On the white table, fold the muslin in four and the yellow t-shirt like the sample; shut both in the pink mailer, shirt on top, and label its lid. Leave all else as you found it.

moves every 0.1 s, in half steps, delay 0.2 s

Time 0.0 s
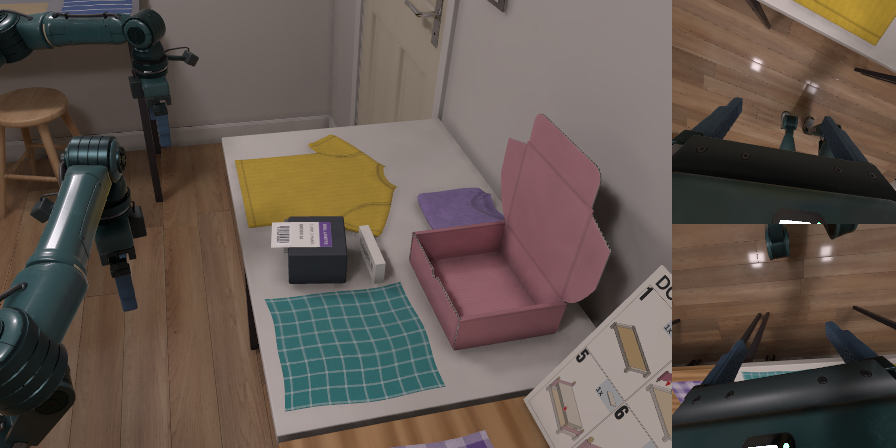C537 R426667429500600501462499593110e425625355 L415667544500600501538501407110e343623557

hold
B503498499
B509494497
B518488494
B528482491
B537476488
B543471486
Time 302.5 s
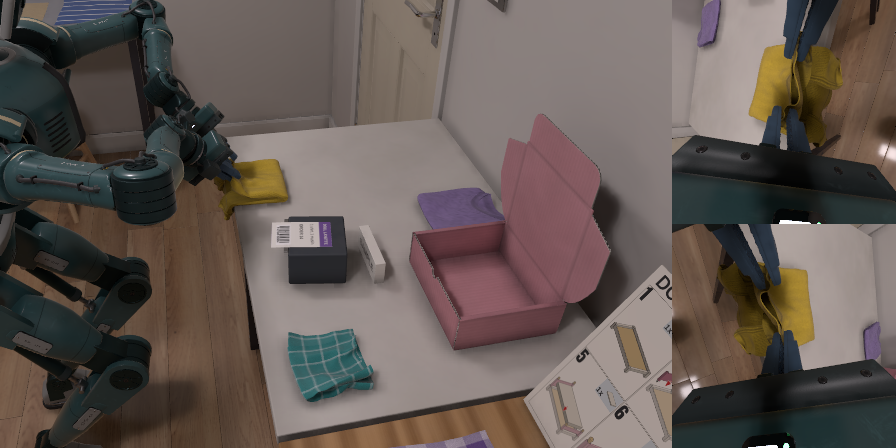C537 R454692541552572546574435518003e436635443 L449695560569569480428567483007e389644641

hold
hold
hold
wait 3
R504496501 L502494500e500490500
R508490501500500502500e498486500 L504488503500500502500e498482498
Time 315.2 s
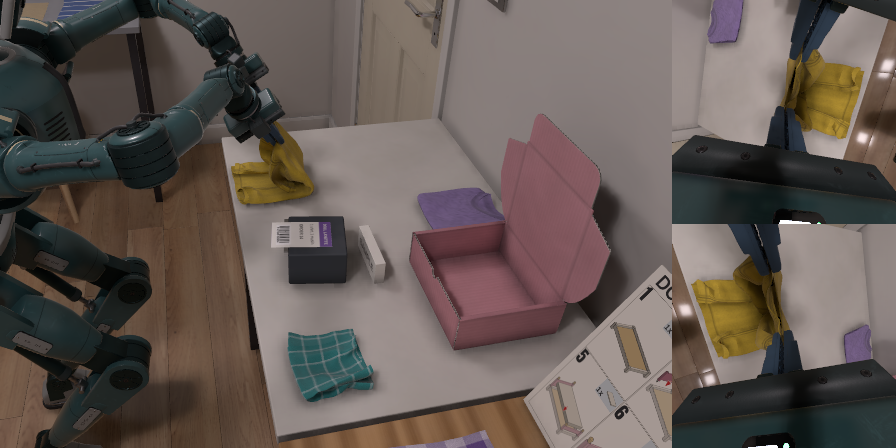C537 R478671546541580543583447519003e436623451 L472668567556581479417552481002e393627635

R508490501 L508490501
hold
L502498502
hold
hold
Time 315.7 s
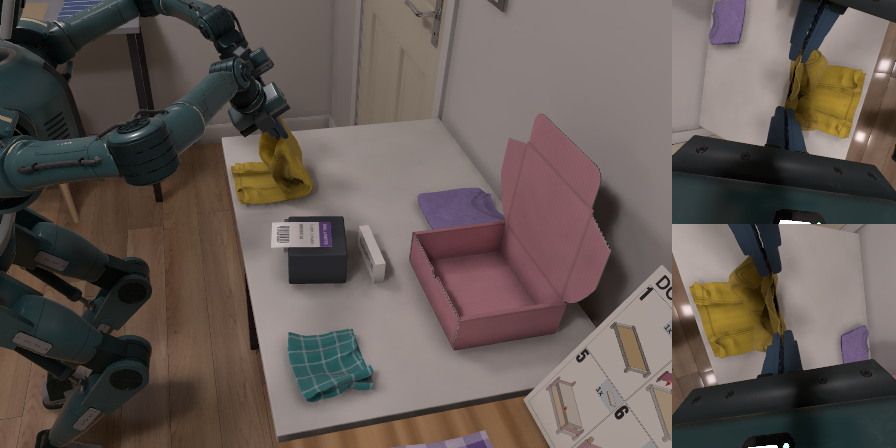C537 R479669547540581543583448520003e436623451 L473666567555581479417552481002e393626634

hold
R500500500
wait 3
R496504499 L496504497
R492506499 L492508497
R490508496500500498500 L488510496500500498500
R488510496 L486510498
R486512498500500498500 L484512497501500496500
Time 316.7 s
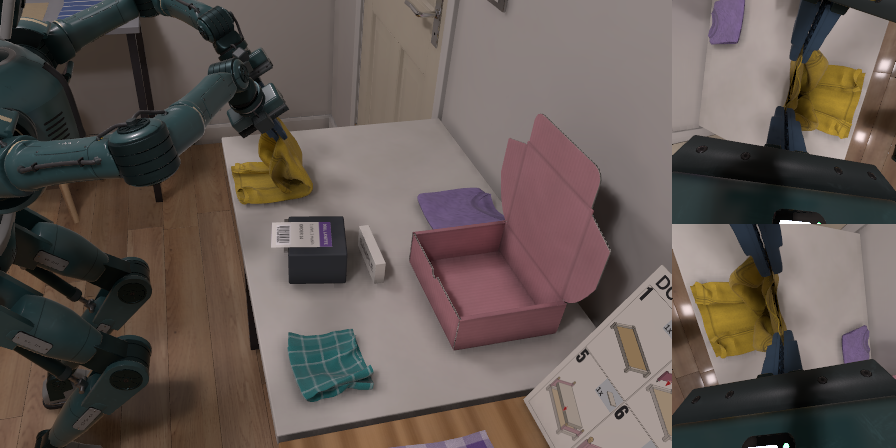C537 R478670547541581543583448520003e436623451 L473667567555581479417552481002e393626634

R486514498500500498500 L485514495
R484514497501498496500 L483516495501498496500
R485516495 L481518495
R483518495501500496500e497498491 L481518495501500496500
R483518495 L483520495501500496500
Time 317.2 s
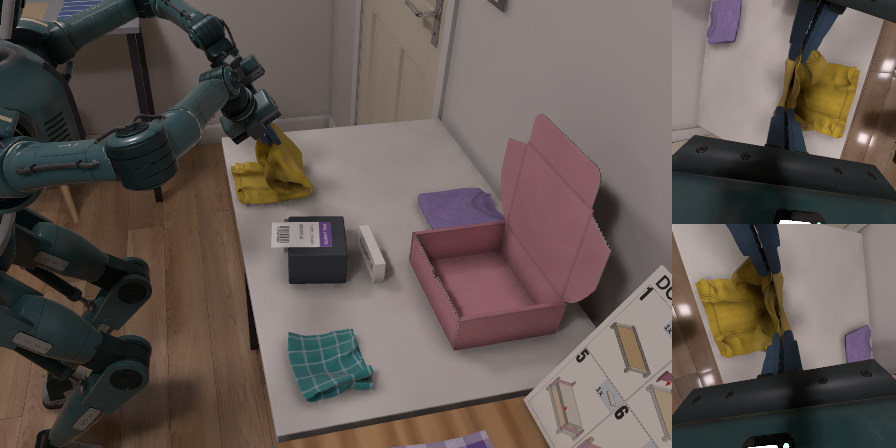C537 R474673546543579544581445520003e435624449 L468671566558579480419554480002e391628637

R483518495503500496500 L481522495501500496500
R485520495501500496500 L481522495501500496500
R485520495501500496500 L481522495503500496500
R482520497501500496500 L480522497503500494500
R485520495501500496500 L482522497
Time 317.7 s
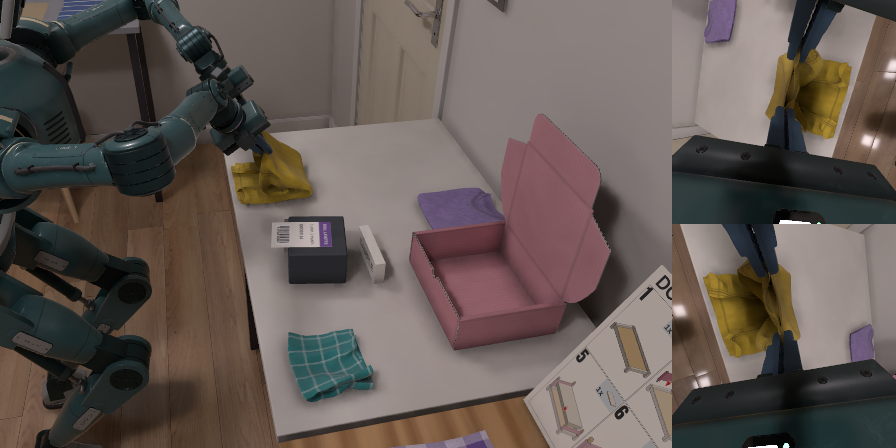C537 R470678545545578544580443519003e435625447 L463676565560577480420557481002e390630638

R485520495501500496500 L483522495501500496500
R487520496501500496500 L485522495501500496500
R487520496501500496500 L486522498501500494500e497508504
R486518498501500496500 L486520498e497506504
R488516498503500496500 L487518496501500496500e500508502
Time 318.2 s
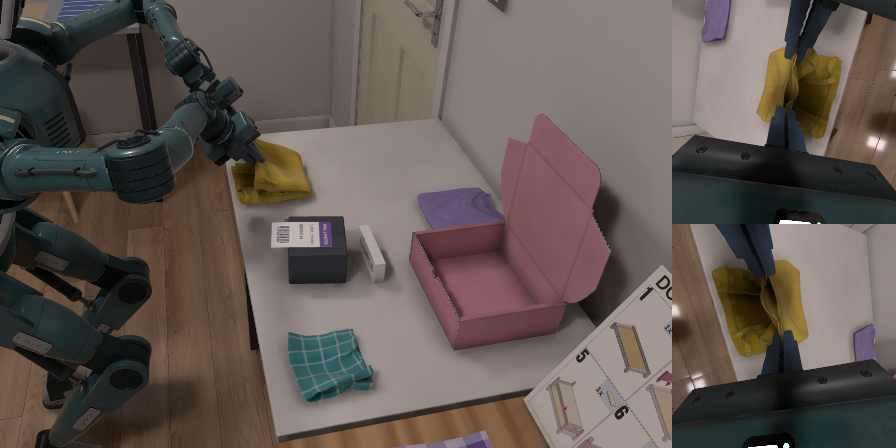C537 R466684543548575545577439519003e435628446 L458682563564575482423561482002e389633640

R488514498 L488518498
R490514498500500498500 L490516498501500496500
R492512499501500496500 L492512499
R494510499 L492510497
R498506498 L496508497
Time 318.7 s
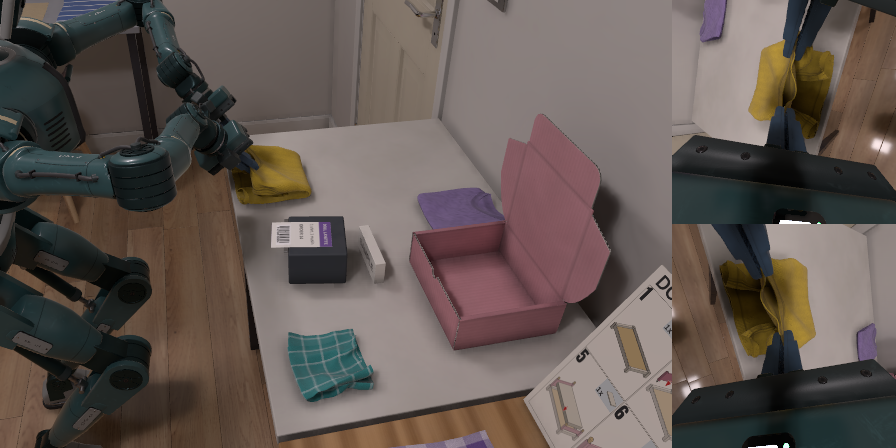C537 R463688543550573545576437518003e436630445 L455687563566573482425563482002e389635640

hold
hold
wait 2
R496502499 L496502501502500498500
R494506501500500498500 L494506501503500496500
R490510500501500496500 L489510502
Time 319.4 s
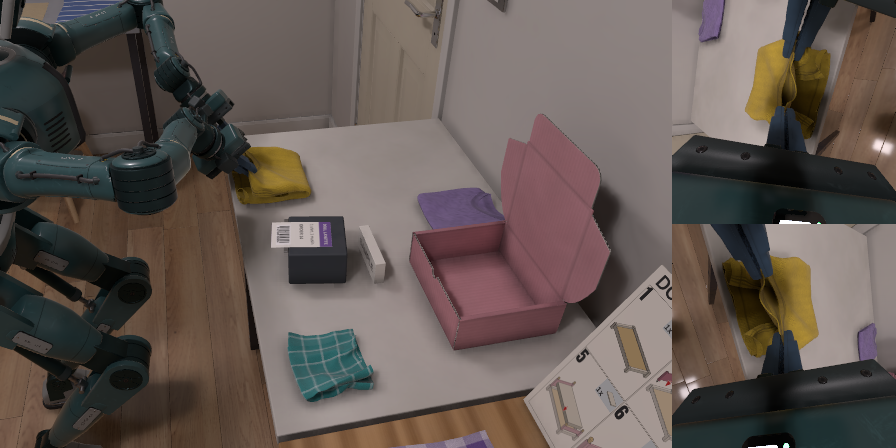C537 R462689543551573546575436518003e436632445 L454688562566573482425564482002e389636640

R490510500501500496500e501502504 L488512502501500496500
R488512500501500496500 L488514502501500494500
R488512502501498494500 L488516502
R488516502 L488516502503500496500
R488516500501500496500 L488516500503500494500
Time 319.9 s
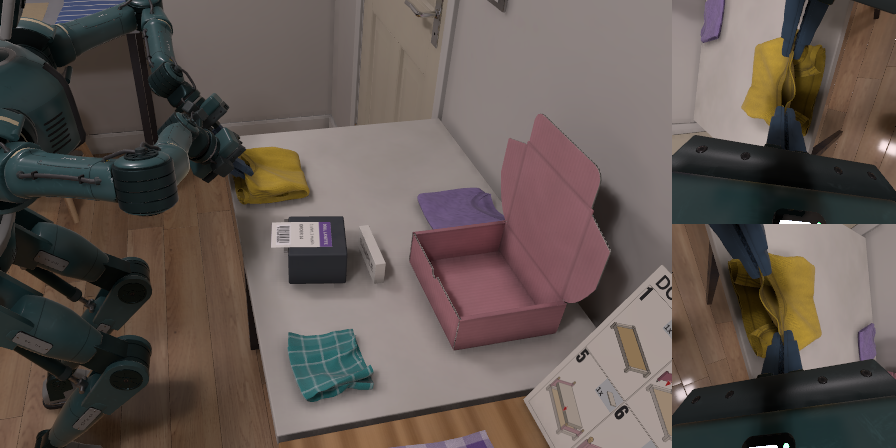C537 R460692543554571546573434517003e436634446 L451691563569570483428567483002e388639642

R488516500501500496500 L488518500
R488514500501500496500 L488518500501500496500
R490512500501500496500 L490516500
R492512501501500496500 L490514500501500496500
R494512501 L492512501
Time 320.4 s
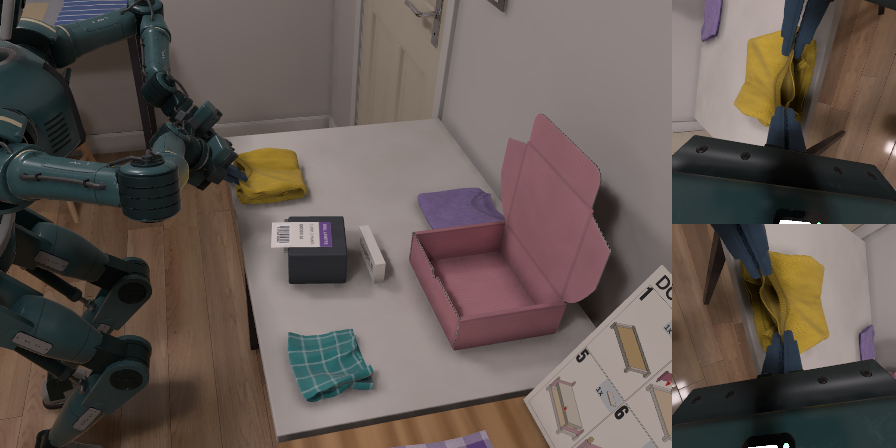C537 R457695543556568547570431517003e437637446 L448695563571568484430569484002e388642642

R494510499500500498500 L494510501
L498506500
hold
hold
hold
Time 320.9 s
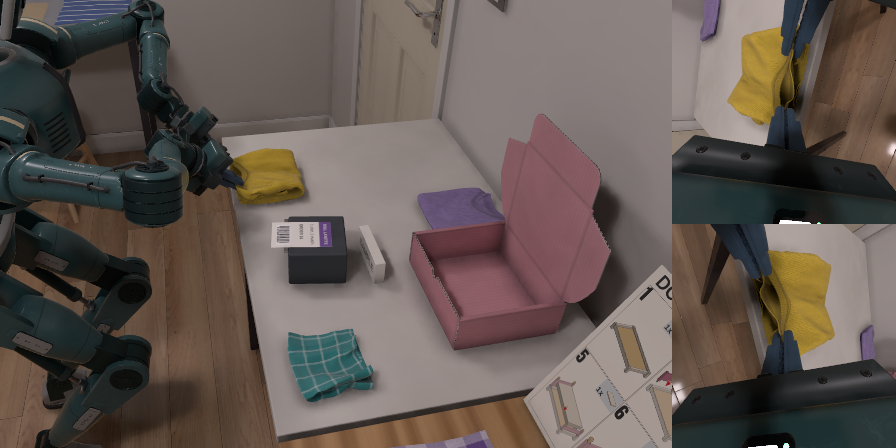C537 R455698543557567547569429517003e437639447 L447698563573567484431571484002e388645642

L500500500
R504500501500500500505 L502500500500500498510
R508500503 L506500501500500498506
R510498504500500500503 L510498504
R508498503 L510498504
R506498501500500500504 L508498501500498500506
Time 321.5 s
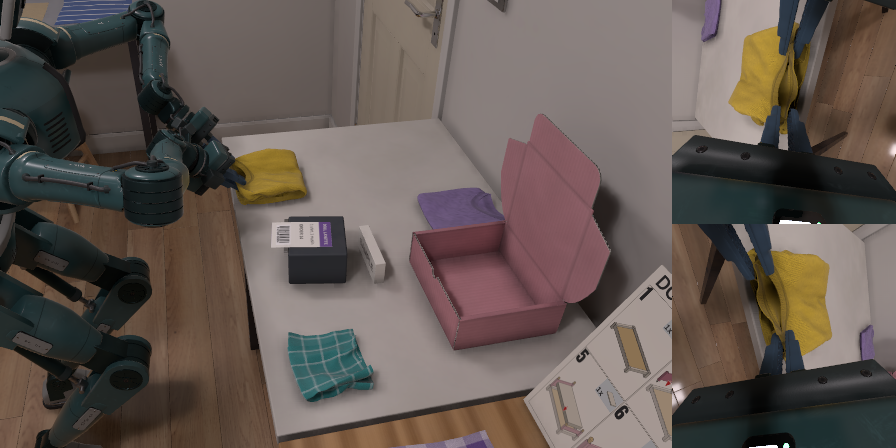C537 R456698543557567547569429517009e437639447 L447698563573566484432571484007e388645642

R504498501 L504498501
R502498500500500500503 L502498500500500500508
hold
hold
R498498500 L498498500
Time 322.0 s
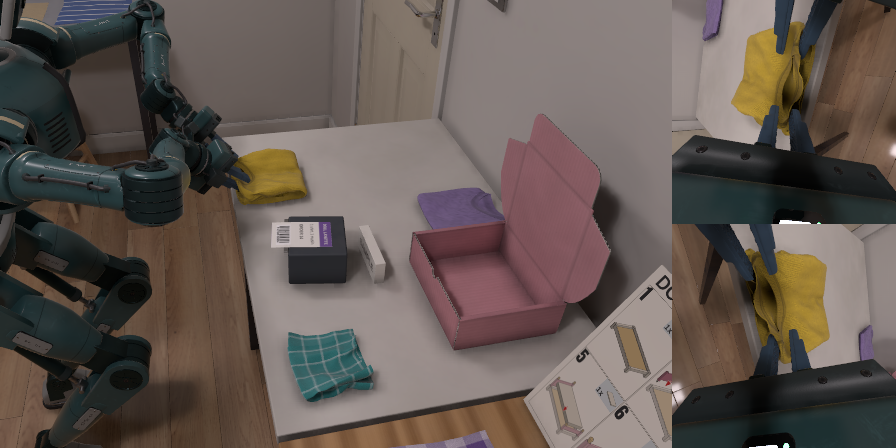C537 R457697544557567547569429517016e437639447 L449698564573566484432571484016e388645642

R494498499 L494498499e500492500
R490500498 L490500496
R488500496500500500503 L487500496500500500503
R487500496e500494500 L484500497
R485498495 L484498497
R484498497 L487498496
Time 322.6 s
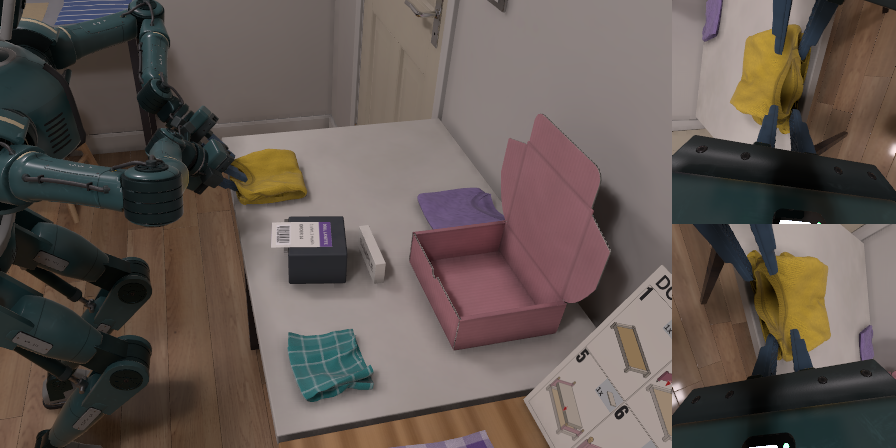C537 R455697543557567547569429517019e437639447 L447697563573566484432571484020e388644642

R484498497 L487498496
R485498495 L485498495
R483496495 L483496495
R483494495 L482494497
R482494497 L480494497
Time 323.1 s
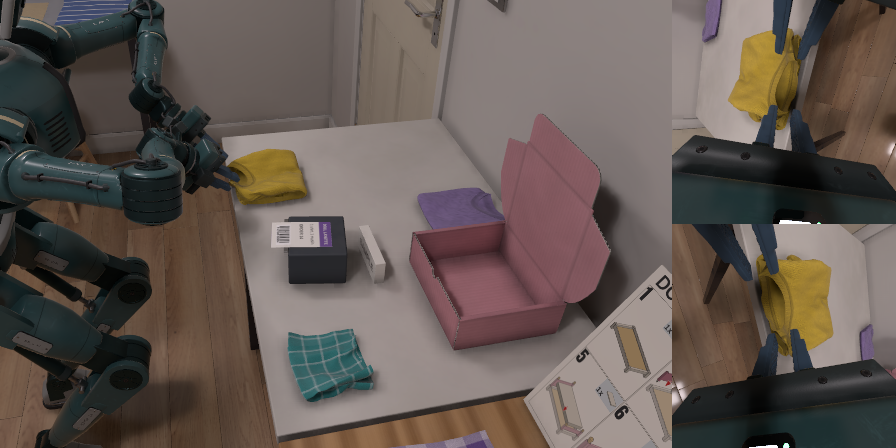C537 R451697542557567547569429517019e437638447 L443697562573566484432571484019e388644642

R481494495 L481494495
R484494497 L485496495
R492496499
R498500500 L498500500
hold
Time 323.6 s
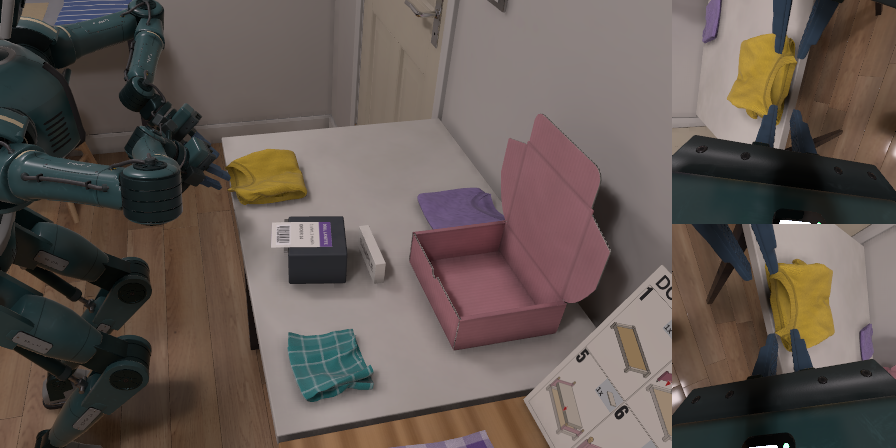C537 R447695541557567547569429517019e437638447 L438695561573566484432571484019e388644642

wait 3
B501499500
B501496500
B500493500
B500491500
B500489500
B500486500
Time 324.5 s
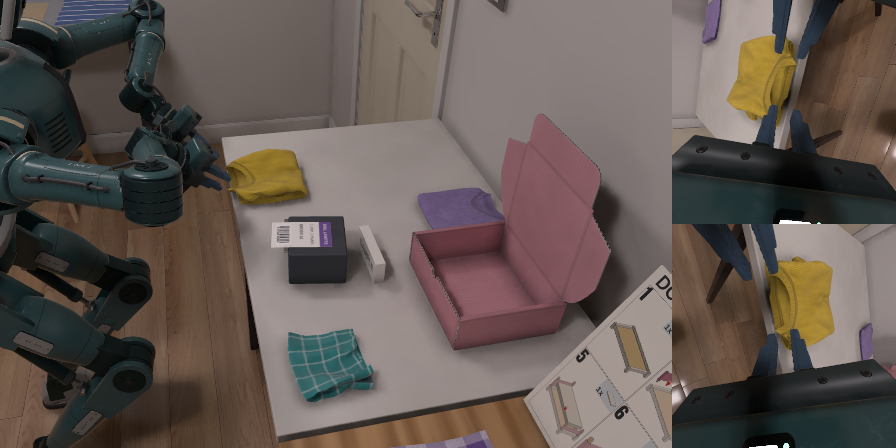C537 R447695540557567547569429517019e438638445 L438695560573566484432571484019e389644641

B500483500
B500480500
B500478500
B500476500
B500474500
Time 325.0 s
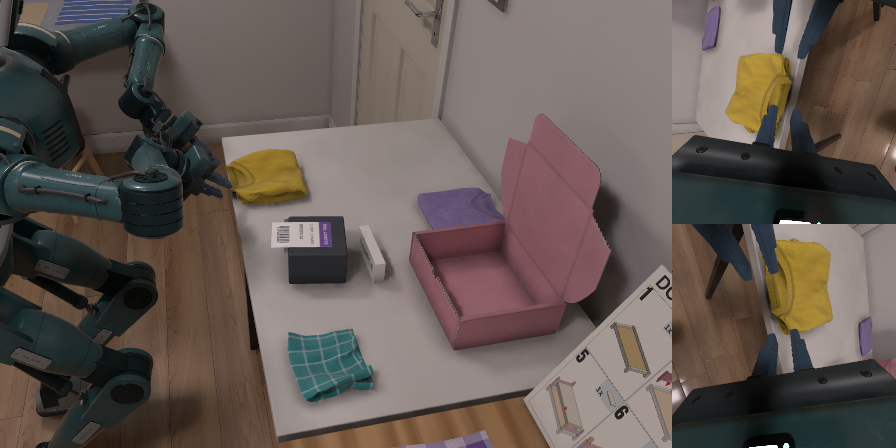C537 R449695531557567547569429517019e440638435 L441695551573566484432571483019e391644631

B500472500
B500471500
B500469500
B500467500
B500465500
